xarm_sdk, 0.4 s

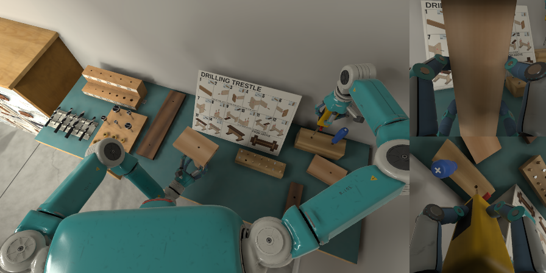R 454 -580 255, -1 0 -100, 39 92 -1, 34, tips 0 -25 122, 24 0 122, 0 23 122, -24 0 122. L 370 -95 121, 79 -62 0, -44 -55 71, 79, tips 0 48 123, 45 0 122, 0 -45 122, -48 0 123. Base. Camera 28 -166 1025, 44 4 -90, -4 -100 -7
right.set_servo_cartesian([454.2, -579.5, 254.6, -179.7, -0.4, 157.1])
right.set_gripper_position(232)
right.move_thumb(0.0, -24.5, 121.5)
right.move_index(23.6, 0.0, 121.9)
right.move_middle(0.0, 23.3, 121.8)
right.move_ring(-24.4, 0.0, 121.8)
left.set_servo_cartesian([369.8, -95.4, 121.1, 89.9, -45.0, 51.9])
left.set_gripper_position(534)
left.move_thumb(0.0, 47.5, 122.6)
left.move_index(45.1, 0.0, 122.4)
left.move_middle(0.0, -45.2, 122.5)
left.move_ring(-47.6, 0.0, 122.6)
base.move(0.0, 0.0, 0.0)

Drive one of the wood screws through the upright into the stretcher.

right.set_servo_cartesian([445.3, -529.0, 273.9, -179.7, -0.5, 167.4])
right.set_gripper_position(132)
right.move_thumb(0.0, 13.3, 90.8)
right.move_index(-24.4, 0.0, 72.0)
right.move_middle(0.0, -24.7, 72.8)
right.move_ring(23.6, 0.0, 73.8)
left.set_servo_cartesian([369.7, -95.1, 120.9, 89.8, -45.0, 51.9])
left.set_gripper_position(432)
left.move_thumb(0.0, 7.4, 109.6)
left.move_index(-13.9, -6.0, 84.4)
left.move_middle(8.0, 14.9, 84.5)
left.move_ring(5.4, -8.0, 96.6)
